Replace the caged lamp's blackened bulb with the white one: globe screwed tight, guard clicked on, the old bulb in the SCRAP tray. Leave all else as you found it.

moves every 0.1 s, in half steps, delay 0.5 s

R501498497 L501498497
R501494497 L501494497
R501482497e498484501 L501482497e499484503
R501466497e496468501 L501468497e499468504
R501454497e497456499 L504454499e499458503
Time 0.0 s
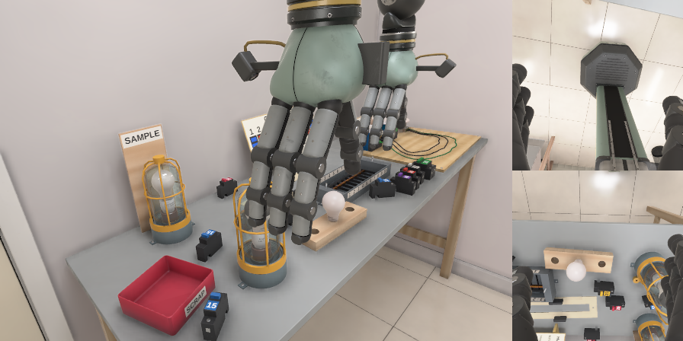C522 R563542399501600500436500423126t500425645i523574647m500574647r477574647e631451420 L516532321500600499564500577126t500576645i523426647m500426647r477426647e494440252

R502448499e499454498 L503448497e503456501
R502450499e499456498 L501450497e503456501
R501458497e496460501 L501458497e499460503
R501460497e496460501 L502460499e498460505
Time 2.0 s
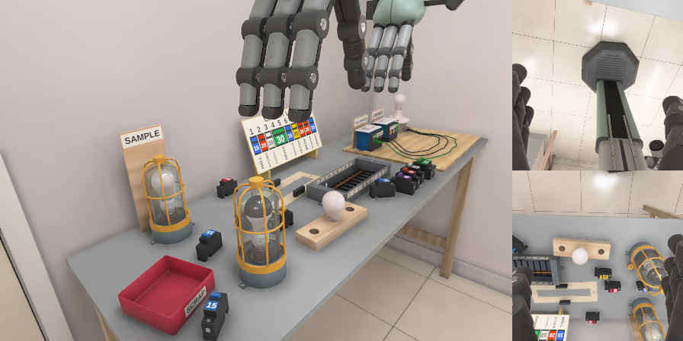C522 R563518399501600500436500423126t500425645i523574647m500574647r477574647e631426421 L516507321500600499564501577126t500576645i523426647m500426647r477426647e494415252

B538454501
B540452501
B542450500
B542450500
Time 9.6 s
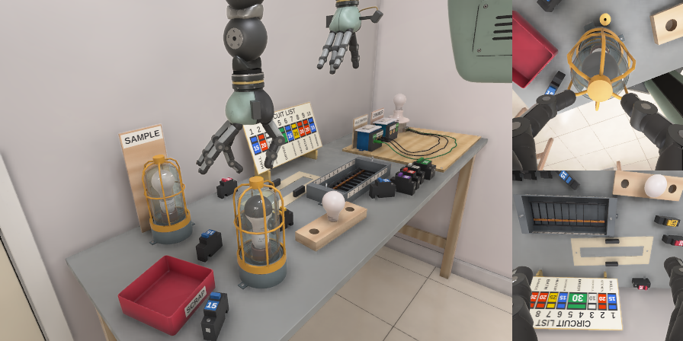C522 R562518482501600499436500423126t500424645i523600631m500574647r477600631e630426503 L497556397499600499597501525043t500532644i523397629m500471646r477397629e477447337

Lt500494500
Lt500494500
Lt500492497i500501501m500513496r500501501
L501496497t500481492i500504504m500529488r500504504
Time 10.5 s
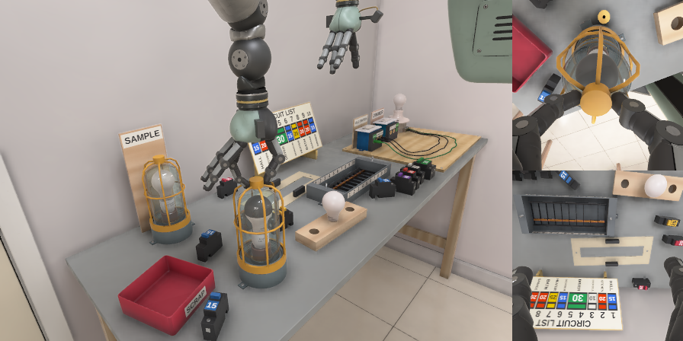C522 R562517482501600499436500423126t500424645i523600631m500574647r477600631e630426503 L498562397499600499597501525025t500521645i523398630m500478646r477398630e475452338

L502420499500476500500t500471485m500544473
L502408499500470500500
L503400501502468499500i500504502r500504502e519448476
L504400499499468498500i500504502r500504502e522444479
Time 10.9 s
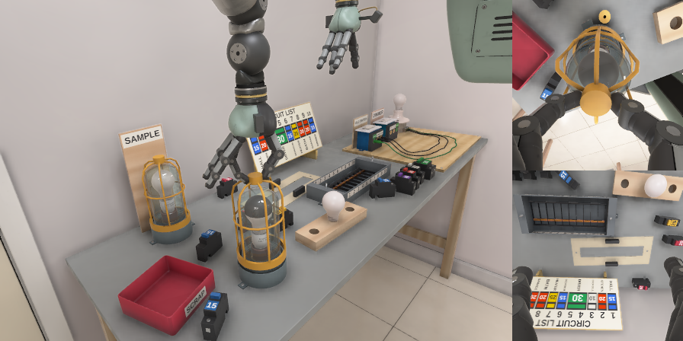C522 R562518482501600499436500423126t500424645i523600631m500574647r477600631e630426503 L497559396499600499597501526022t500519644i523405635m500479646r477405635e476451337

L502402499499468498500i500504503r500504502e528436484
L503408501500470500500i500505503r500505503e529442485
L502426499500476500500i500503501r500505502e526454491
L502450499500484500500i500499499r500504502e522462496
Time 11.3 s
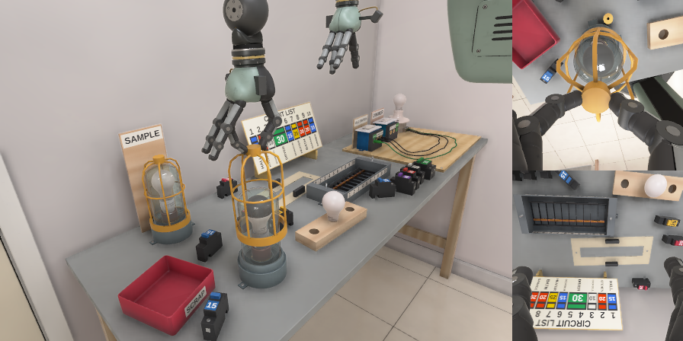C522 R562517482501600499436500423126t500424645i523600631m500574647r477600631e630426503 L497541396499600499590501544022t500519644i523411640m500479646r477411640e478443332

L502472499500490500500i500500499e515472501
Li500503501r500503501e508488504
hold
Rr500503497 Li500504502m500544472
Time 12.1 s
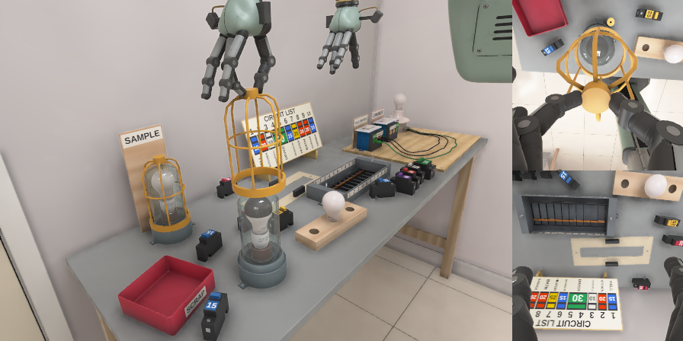C522 R562518482501600499436500423126t500424645i523601631m500574647r477601631e630426503 L497516396500600499573501569022t500519644i523419643m500479646r477421645e487424325

L478484550500494500500
L470488570500490500500
L464494585500488500500
L462506590500486500500
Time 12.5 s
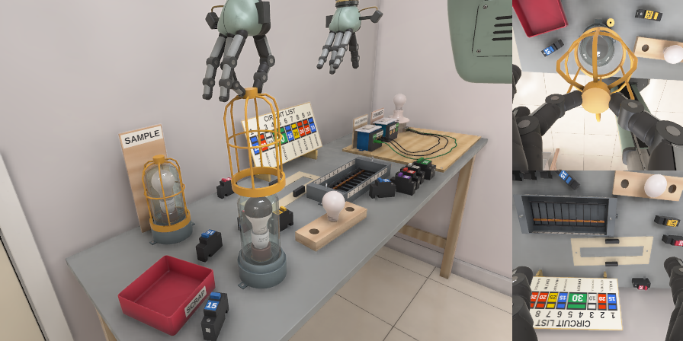C522 R562517482501600500436500423126t500424645i523601631m500574647r477601631e630426503 L497516397500600499573501569022t500519644i523422645m500479646r477423645e487424326

L464520585501486502500e504510590
L466538578503488501500e503522586
L468554571503488501500e500536583
L471566568503486501500
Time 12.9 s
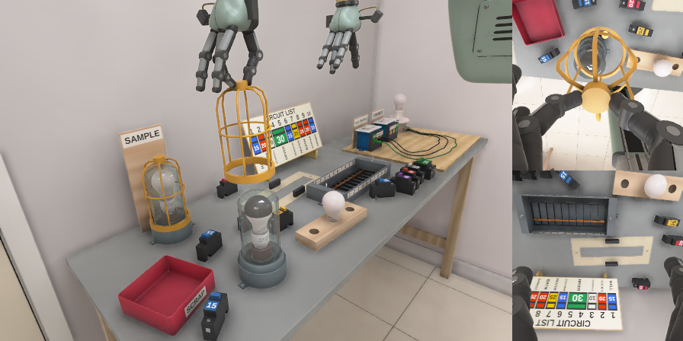C522 R562517482501600500436500423126t500424645i523601631m500574647r477601631e630426503 L491514410500600499568500573022t500519644i523422645m500479646r477423645e488423336

L470572566501486502500
L470574566501488502500
L470572564503488501500
L472574565503486501500
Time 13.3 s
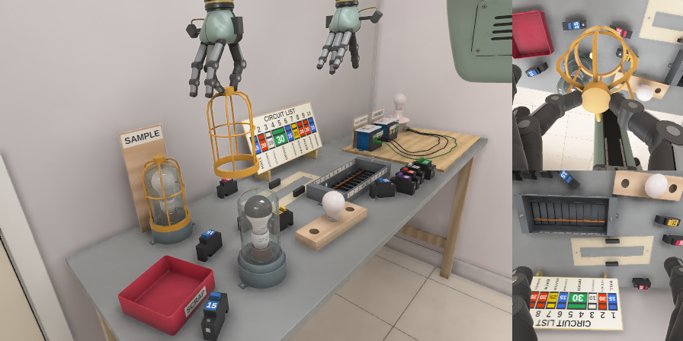C522 R562518482501600500436500423126t500424645i523601631m500574647r477601631e630426503 L483520429501600499561500579022t500519644i523422645m500479646r477423645e488425355

L472574563501486502500
L475576556501488504500
L479580543503488503500e526588561
L486582526503488501500e526590548
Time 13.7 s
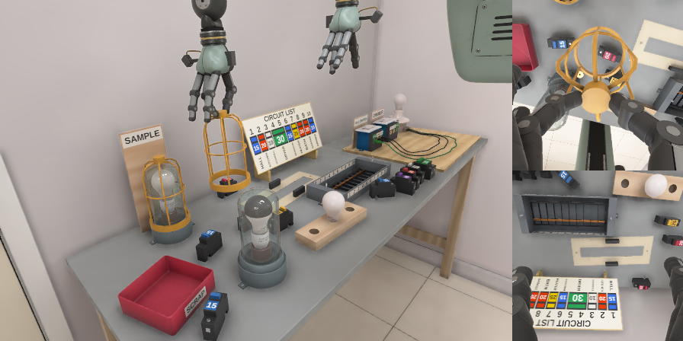C522 R562518482501600500436500423126t500424645i523601631m500574647r477601631e630426503 L477536444501600499553501585022t500519644i523422645m500479646r477423645e489436373

L491578512503490501500e518580534
R501498496e494502500 L496564501501492502500e517568524
L501546496t500473486m500543474
L502528495500498500500t500486495m500523491
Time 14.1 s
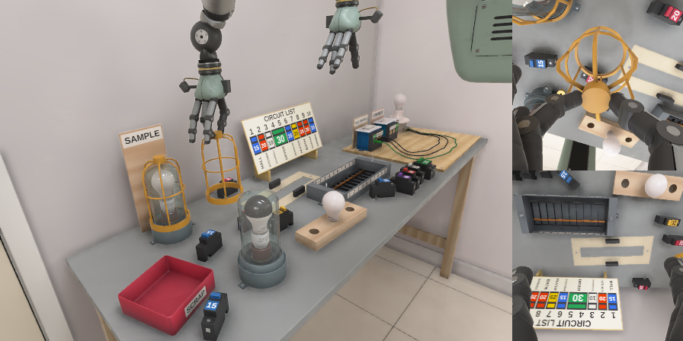C522 R562518482501600499436500423126t500424645i523601631m500574647r477601631e630426503 L471554458500600499545501590022t500519644i523422645m500479646r477423645e494451389

L501508496t500500501m500500501
L504510492t500501500
Lm500499500
Lt500500499m500499499
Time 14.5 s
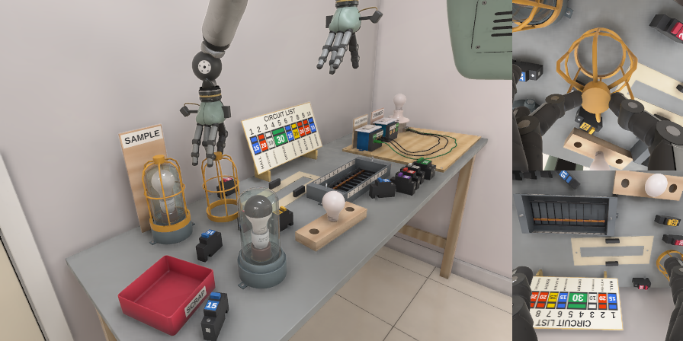C522 R562518482501600499436500423126t500424645i523601631m500574647r477601631e630426503 L469570462500600499538500592022t500519644i523422645m500479646r477423645e498468397

Lt500500499m500499499
Lt500505500i500497499m500495500r500497499
Lt500507500i500492496m500494500r500492496
Lt500514503i500495497m500488502r500494497
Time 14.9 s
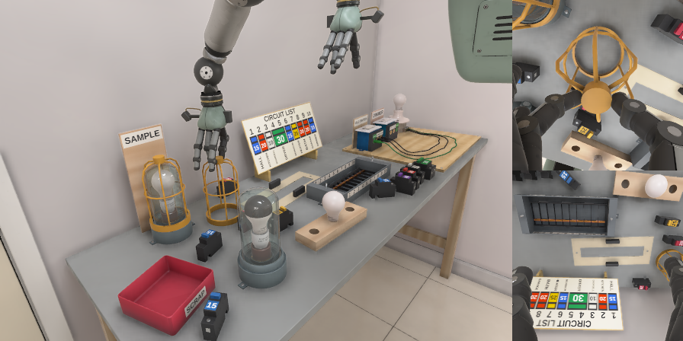C522 R562518482501600499436500423126t500424645i523601631m500574647r477601631e630427503 L470572462500600500538500593026t500522645i523422645m500478647r477423645e499471398

Lt500527505i500501500m500476504r500501500
L501498496t500540502i500507503m500463502r500507503
Lt500537499i500509504m500463498r500509504
hold
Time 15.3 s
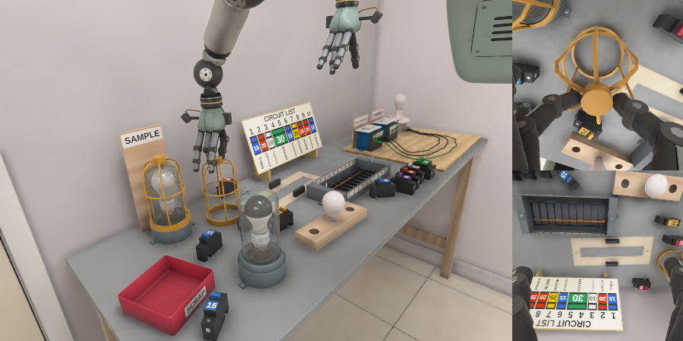C522 R562518482501600499436500423126t500424645i523601631m500574647r477601631e630427503 L469573462500600500538500593031t500524644i523420644m500475646r477421644e498471398

Lt500515497m500488497
Lt500509497
Lt500505498
L502496495
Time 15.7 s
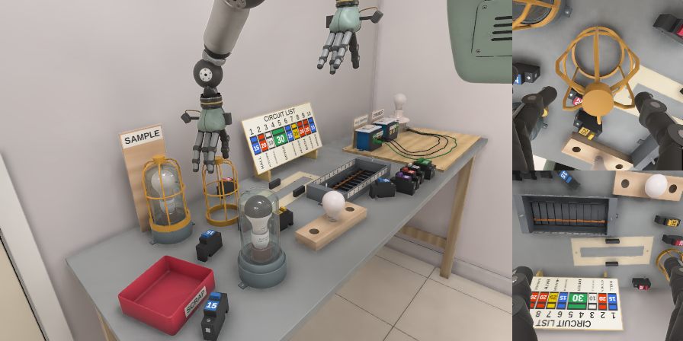C522 R562518482501600499436500423126t500424645i523601631m500574647r477601631e630427503 L469573462500600500538500593093t500554649i523421644m500444650r477421644e498472397

L502486495500504500500
L502472493500508500500
L504454488500514500500
L508442480500520500500t500498500i500502500m500502500r500503500
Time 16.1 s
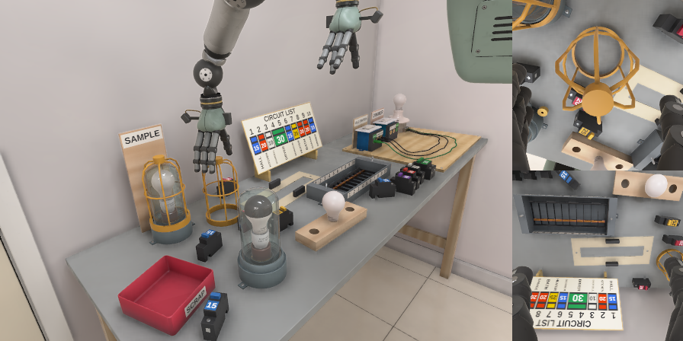C522 R562518482501600499436500423126t500424645i523601631m500574647r477601631e630427503 L469573462500600500538500593126t500574646i523426646m500426647r477426646e498472398

L516440462500526500500t500495500i500506500m500505500r500506500
L524448443502530499500t500492500i500509500m500508500r500509500
L532466423502532499500t500490500i500510500m500510500r500510500
L538486410499532498500t500490500i500505500m500510500r500505500
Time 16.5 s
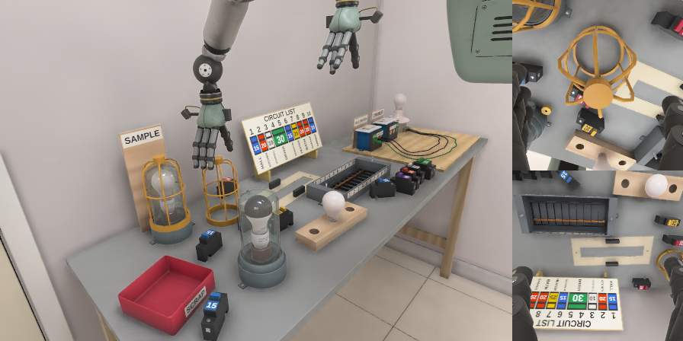C522 R562518482501600499436500423126t500424645i523601631m500574647r477601631e630427503 L469569461500600500542500591126t500575645i523426646m500426647r477426646e498469397

L542494404497532499500i500504500m500504500r500504500
L544498404499532498500t500501500i500504500m500503500r500504500
L544500404499532498500t500501500r500503500
L544500404500532500500t500499499
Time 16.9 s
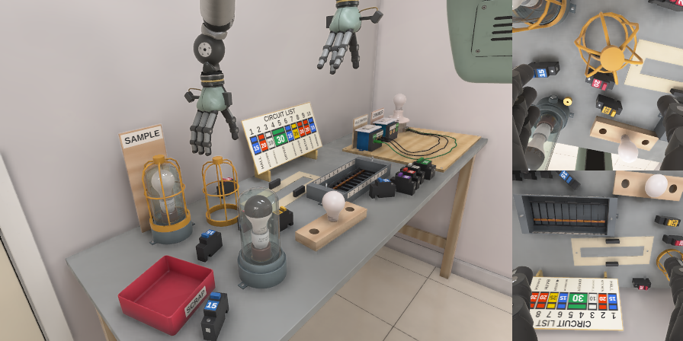C522 R562518482501600499436500423126t500424645i523601631m500574647r477601631e630427503 L473557453500600501559500581118t500569645i523434647m500433647r477434647e490456386

L543500402500532500500t500500499i500500499m500499500
L544500404497532499500t500494500i500504500m500503500r500504500
L543502406497532499500t500499500i500501500m500501500r500501500
L539508412499532498500t500496500i500502500r500501500e489514434
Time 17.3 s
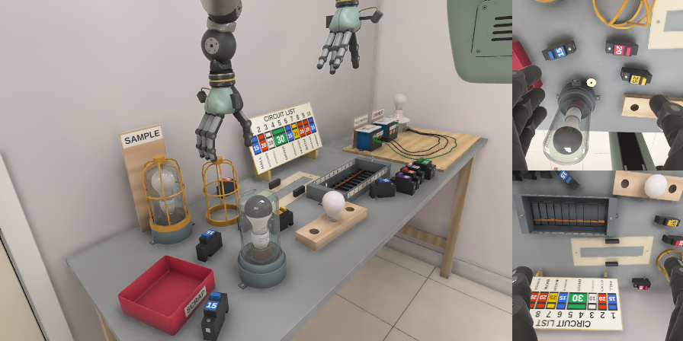C522 R562518482501600499436500423126t500424645i523601631m500574647r477601631e630427503 L482556432500600500577500564105t500563646i523440647m500440647r477440647e482449367

L532526429499530498500t500500499i500499500r500499500e488534447
L524546447498530501500r500499500e488544472
L513566470498528501500t500501500e488560490
L506574487500524500500t500498500i500503500m500501500r500502500e490562501
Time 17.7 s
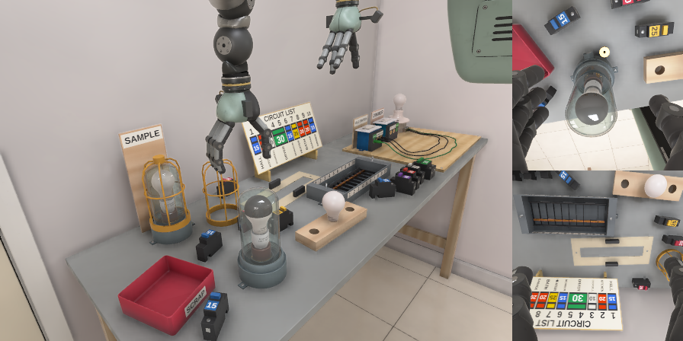C522 R562518482501600499436500423126t500424645i523601631m500574647r477601631e630427503 L491556411500600500590500543101t500561645i523443646m500442647r477443647e478446350

L504566494500518500500t500494500i500506500m500504500r500506500
L501548497500512500500t500491500i500509500m500508500r500509500
L503530497t500489500i500511500m500510500r500510500
L502514499t500491500i500511500m500511500r500511500
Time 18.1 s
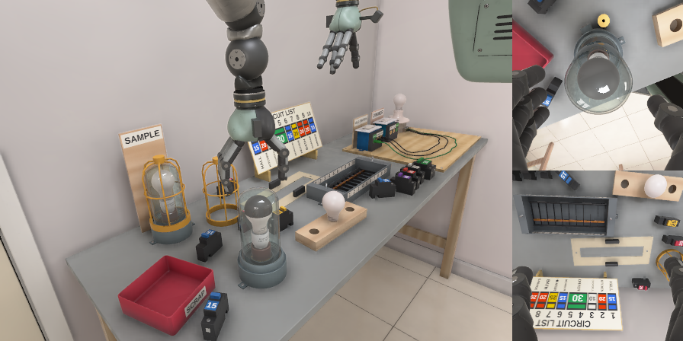C522 R562517482501600500436500423126t500424645i523601631m500574647r477601631e630426503 L497564397500600500598500521100t500560645i523442647m500442647r477442647e475452338

L502504499t500505500i500505500m500511500r500505500
Li500501500m500499500r500505500
Lt500501500m500499500r500501500
Lt500483500i500508500m500507500r500507500
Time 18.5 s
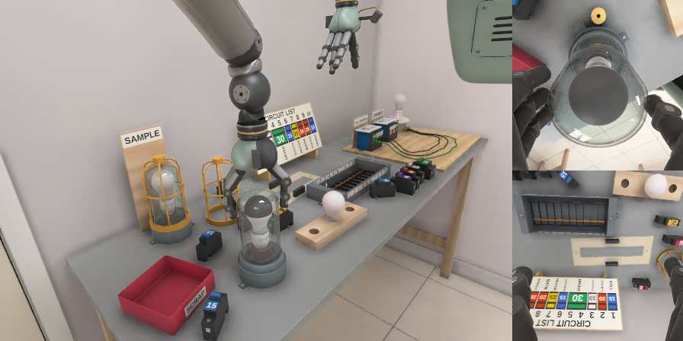C522 R562518482501600499436500423126t500424645i523601631m500574647r477601631e630427503 L497577396501600500600500509089t500554645i523449647m500447647r477449647e474463339

Lt500469498i500515499m500516500r500514499
Lt500463495i500520498m500520499r500518498
Rt500503500i500501499m500498500r500501499 L502498499500492500500m500520499
R504500499501496504500t500506500m500494500e506496498 L502498499500472500500t500463493i500523497m500524498r500521497
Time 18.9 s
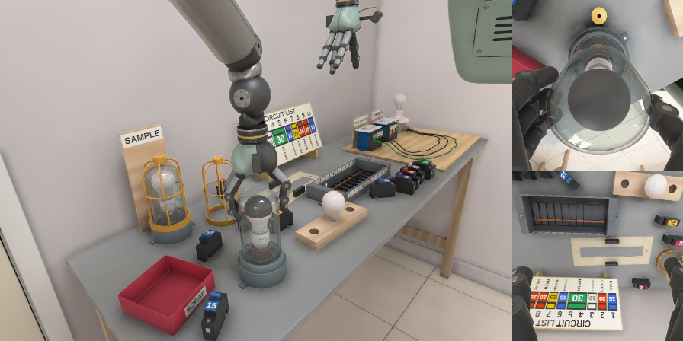C522 R562518482501600500436500423126t500424645i523601631m500574647r477601631e630427503 L497578396500600500600500509088t500556645i523455646m500451647r477457647e474464340

R504502501501492508500t500509500m500491500e521494499 L502498499500446500500
R510506503501486515500t500510500i500502498m500490500r500502498e537500502 L502496499500418500500
R512508504503482520500t500510500m500490500 L500496500502400499500
R515510505503478527500t500508499m500490499 L500496500502392499500
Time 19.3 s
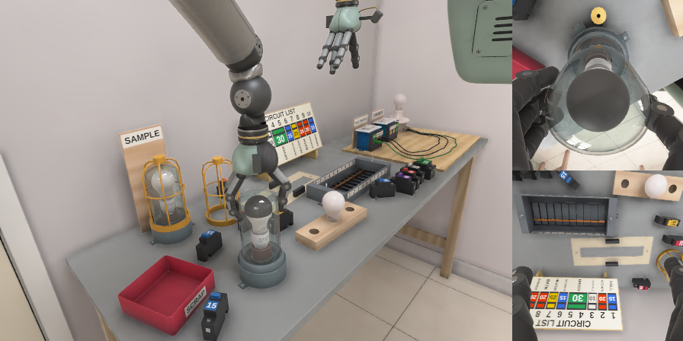C522 R562518482501600500436500423126t500425645i523601630m500574647r477601630e630427503 L497578396500600500600500509082t500551645i523456647m500451647r477458647e474464340

R515510507504476528500t500506499m500489499 L499496498502392499500
R513510508504474528500t500506500m500489500 L499498498502392499500e500512494
R513512506504474528500t500507500m500489500 L499498498502392499500t500467495i500520497m500521498r500519497
R513512506504474528500t500508500m500489500 L499496498502394499500t500470497i500518498m500519499r500517498
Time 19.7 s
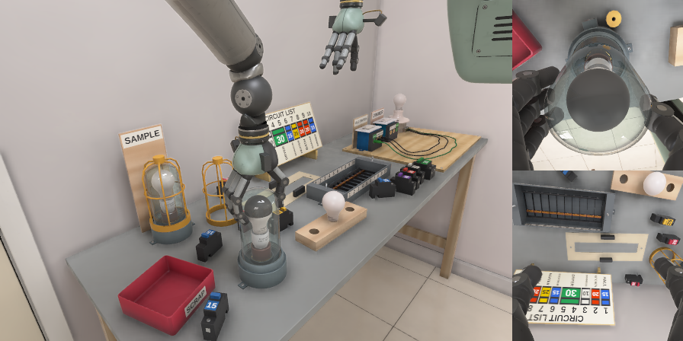C522 R563519482493600500443496418110t500435645i523600631m500562647r477600631e635426503 L497578396500600500585500552081t500550645i523457647m500452647r477459647e474465340

R513512506503476527500t500508500m500489500 L499496496502396499500t500473497i500517498m500518499r500515498
R515512505503476527500t500509500m500495500 L499498496502394499500t500475498i500516498m500517499r500514498e500508494
R515512505504474528500t500509500m500495500 L499498496503394501500t500476498i500515498m500516499r500513498
R513510506504474528500t500509500m500496500 L499496496501394502500m500515499
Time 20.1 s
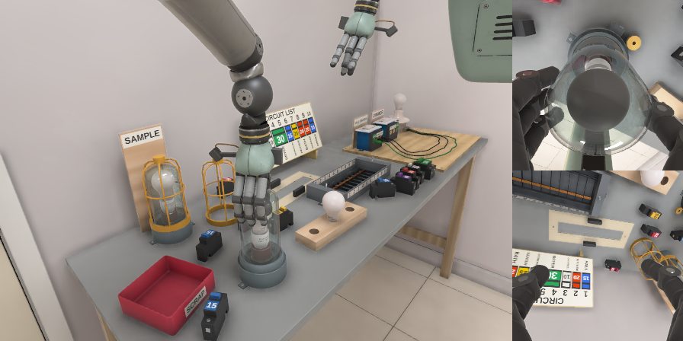C522 R565521484472596499461488409089t500443645i523600632m500549646r477600632e652435506 L498578397500600500521500598081t500551645i523457647m500452647r477459647e474469338

R513510506504474528500t500509500 L498498494503394501500t500477499i500514499
R513512506504474528500t500504500m500499500 L498498494503394501500m500514499r500512499
R512512504504476528500t500505499i500502498m500488498r500502498e553572458 L498496494501396502500t500478499i500513499e502510493
R510512505505476526500t500500499m500499500r500503497e546560456 L500498494501396502500
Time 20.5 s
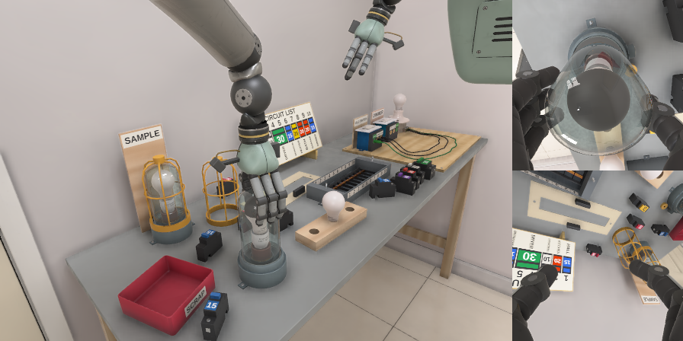C522 R567524486453588494481484403070t500451645i523600632m500539646r477600632e671452505 L498578397500600500445501584082t500551645i523457647m500452647r477459647e474471336

R511514507506474528500t500503500i500503497e535550460 L499498492501396502500
R511512507504474528500t500503500e531546461 L499496492501396502500
R513512506504476528500r500503497e521534469 L501498491501396502500
R512512504504476528500 L502498493501396502500
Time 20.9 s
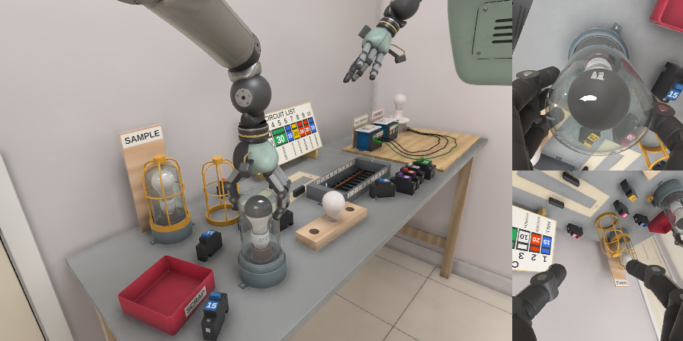C522 R569527488437576485504484401058t500459645i523600632m500536646r477600632e687474498 L498578397501600500402501519082t500552645i523457646m500452647r477459647e474475335

R508514497504476524500 L504498492500396500500e500492506
R500518487504482522500r500503498 L504498492500394500500e499486509
R490526472502488518500 L504498492498394501500
R481532452500496513500r500503497 L504496492498394501500
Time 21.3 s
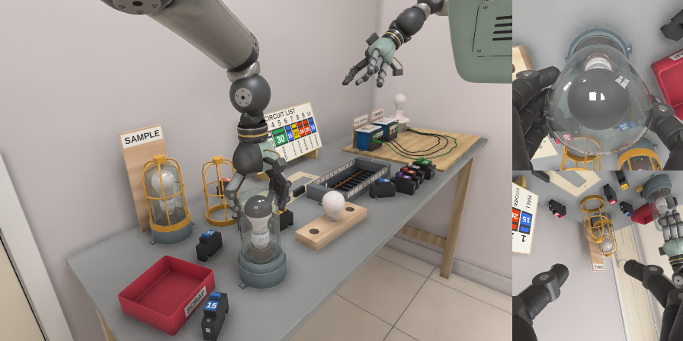C522 R571530490426562474526490404054t500462645i523599632m500534646r477600632e696487488 L497578397500600500417501444082t500552645i523457646m500452647r477459647e474477333

R472534438 L504498494500394500500t500487500i500508500m500508500r500507500e500506500
R468538429499504504500 L506498494500396500500t500498500i500501500m500501500r500501500
R467538425499506504500 L505498496500404500500t500501500i500499500m500499500r500499500
R466538427499508504500 L505498496500426500500
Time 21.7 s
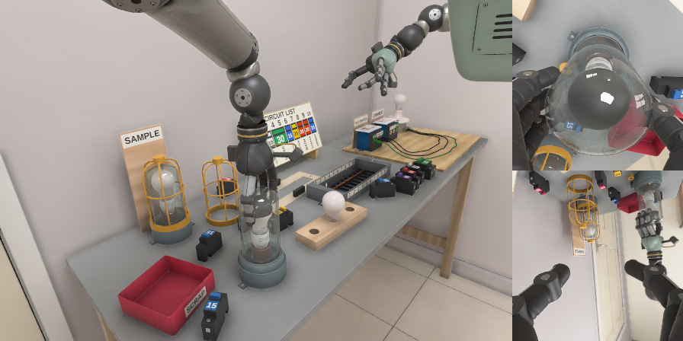C522 R572534489421549463541498409053t500463645i523599632m500534646r477600631e699490484 L497578397500600501482501402082t500552645i523457646m500452647r477459647e474477333

R467540431499508503500e472528516 L506498498500456500500t500501500
R467542431499508503500e478572491 L503498497499502498500t500501500i500499500m500499500r500500499
R466540427499508503500e480602467 L503498497499546498500t500504500i500496500m500497500r500497500e498488505
R467540425501506502500 L503498497500580500500t500506500i500489500m500493500r500489500e496468514
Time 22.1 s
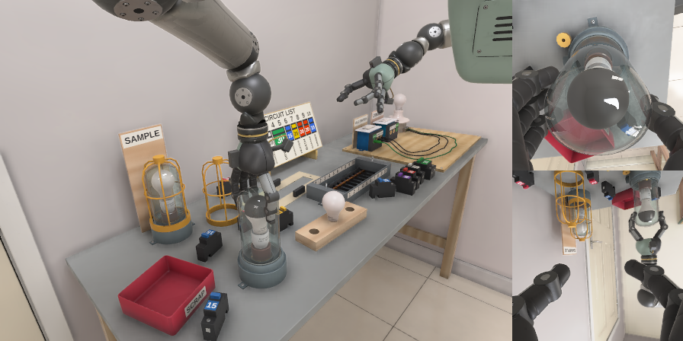C522 R565542475418545464541500409053t500463645i523599632m500534646r477602629e697491485 L497578397500600500557500418084t500552645i523455647m500450647r477457647e474479332

R464542424501506502500 L504498499501602502500m500492500r500486500
R465542425499506503500 L500498500500608500500t500502500i500494500m500496500r500490500e498478513
R466542427499506503500 L499500498500610500500m500501500r500497500
R464542428499506503500e473576425 L499498498500610500500r500501500
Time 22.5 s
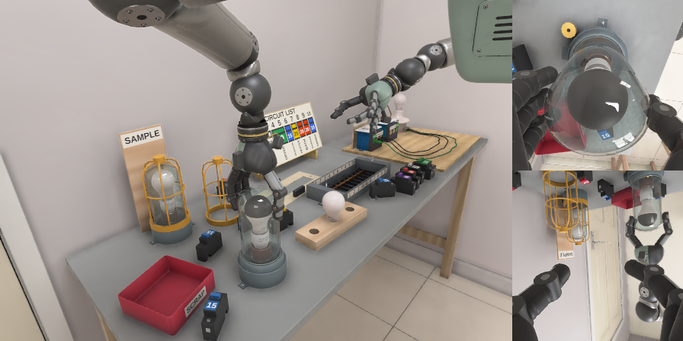C522 R557551460415542468535500406053t500463645i523599632m500535646r477602629e693499487 L497578397500600500571500429087t500553645i523454647m500449646r477455646e474480332

R464540428499506503500 L501498497498608501500
R465542425499506503500 L502500499500610500500
R466544427499508503500 L501500497500610500500m500501500r500501500
R466542427499508503500 L499498498500610500500
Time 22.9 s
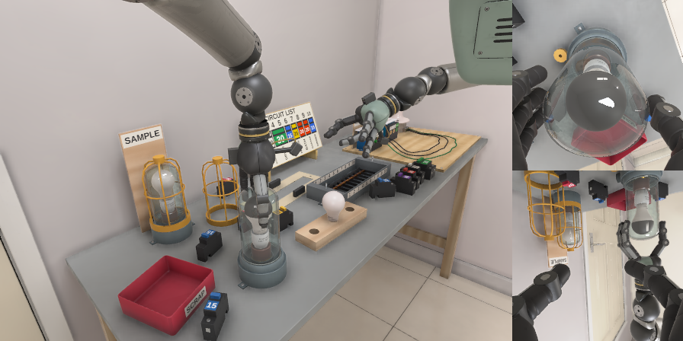C522 R549560444413540472531501405053t500463645i523599632m500535646r477603629e688522475 L497578397500600500503500400098t500558645i523444647m500442647r477443647e474475334

R466542429499506503500 L502498499500608500500
R466542429499506504500 L502498499500608500500
R467540431499506504500 L502498499498610501500
R472536438499506503500 L502498499499608503500
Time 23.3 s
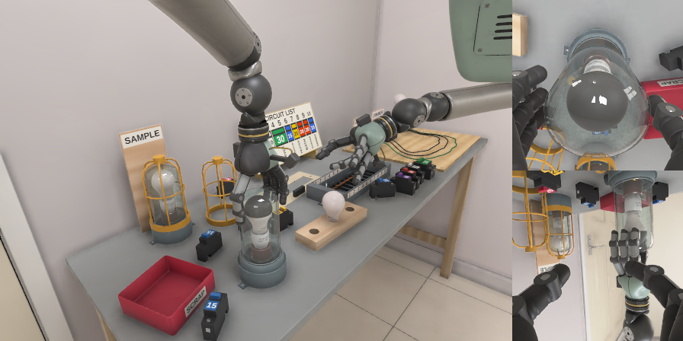C522 R540569428411538475527500404053t500463645i523599632m500535646r477603629e682537458 L497578396500600500428500430096t500557645i523444647m500444647r477444647e474472336

R477530449498506501500 L503498501500608500500e500484513
R485520465500504500500 L503498501500610500500
R493510479 L503498501500610500500
L503498501500610500500e501482508
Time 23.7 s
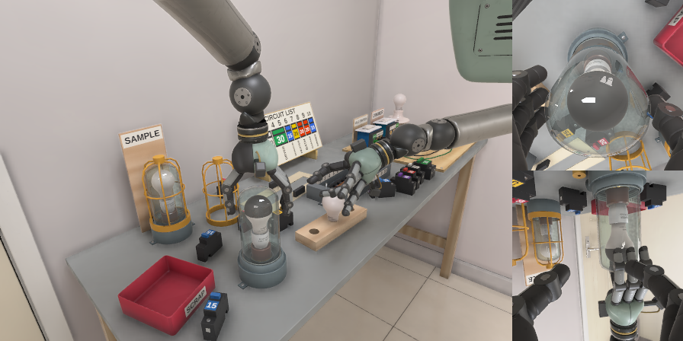C522 R532579412409535480522500402053t500463645i523599632m500535646r477603629e675547440 L497578396501600500400500506096t500558645i523444647m500444647r477444647e474470336

R502500499 L503498501500608500500
L504498499500610500500e501496502
L504498499500610500500e500504500
L502498499501608502500e499508498
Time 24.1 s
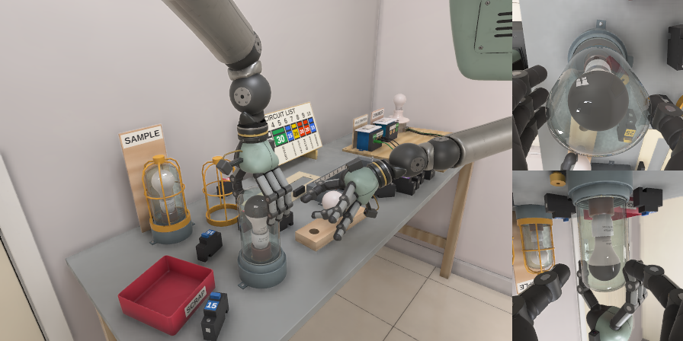C522 R527585402408535483519500402053t500463645i523599632m500535646r477603629e669549428 L497578396500600500437500577096t500558645i523444647m500444647r477444647e474467338

Re501502496 L502498499501610502500
L502500499500610500500
L503498501498610501500e499508498
L503496501498608501500
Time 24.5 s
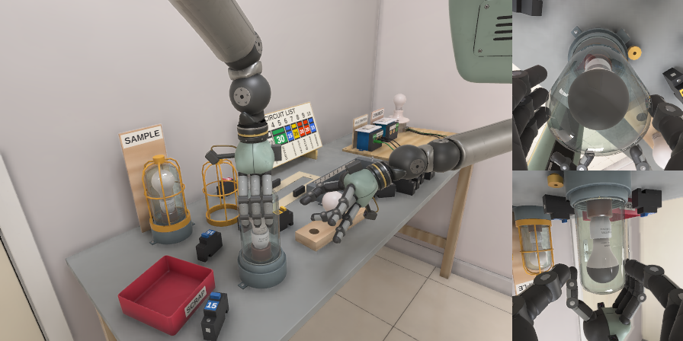C522 R527585402408535483519500402053t500463645i523599632m500535646r477603629e669551427 L497578396501600500514500599096t500558645i523444647m500444647r477444647e474465339

L504500499500602500500t500498500i500502500m500503500r500502500
L502498499500582500500t500494500i500506500m500506500r500506500
L504498499500556500500t500491500i500509500m500509500r500509500
L503498501500528500500t500489500i500510500m500505500r500510500
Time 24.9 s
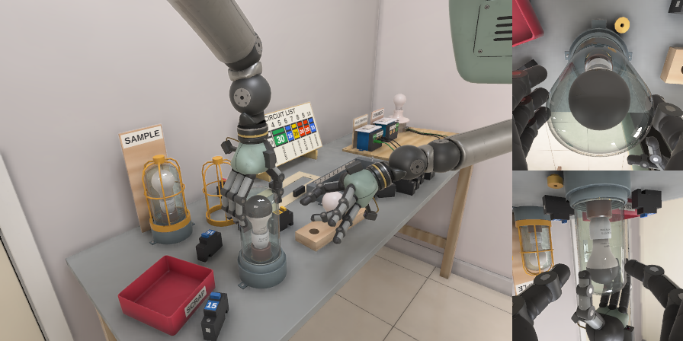C522 R527585402408535483519500402053t500463645i523599632m500535646r477603629e669551426 L497578396500600500582500557096t500558645i523444647m500444647r477444647e474465339

L502498499500508500500i500505500m500501500r500505500
Lt500505500i500505500r500505500
Lt500495501m500507501
Lt500479499i500511499m500514500r500510499
